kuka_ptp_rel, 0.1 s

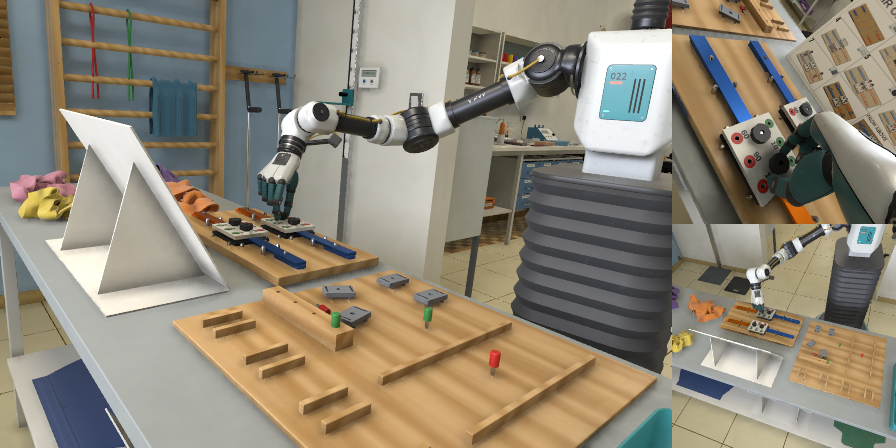R joints 21 57 70 76 -68 -39, 471 -581 60, 0 0 -100, 94 33 0, 16, tips 16 26 124, 15 70 125, 6 45 70, -10 42 62, -22 40 56. Torso joints 332. Base. Camera 1242 217 315, -75 -62 -24, -65 76 7

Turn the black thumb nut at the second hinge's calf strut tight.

GRIP(11.6)
SET_thumb({thumb_x -5.7, thumb_y 2.9, thumb_z -0.2})
SET_index({index_x 5.5, index_y -3.3, index_z -0.2})
